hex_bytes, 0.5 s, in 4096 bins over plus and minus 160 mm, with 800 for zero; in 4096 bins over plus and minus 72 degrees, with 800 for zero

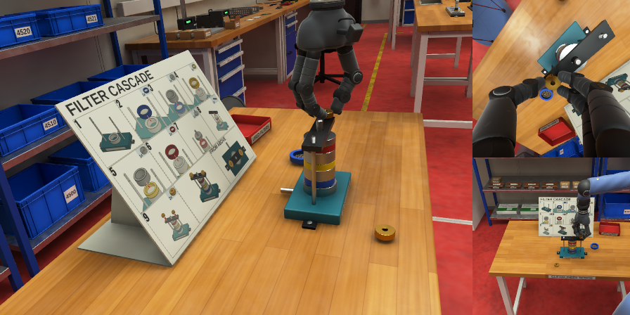R 153 243 744, 0 100 0, -93 0 -36, 21, tips 0 -22 176, 15 21 177, -15 22 178. Base. Camera 1254, -4 41 91, 100 9 0

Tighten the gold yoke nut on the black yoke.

800800800808802957F4D8007DF81580082A819800823810800800800
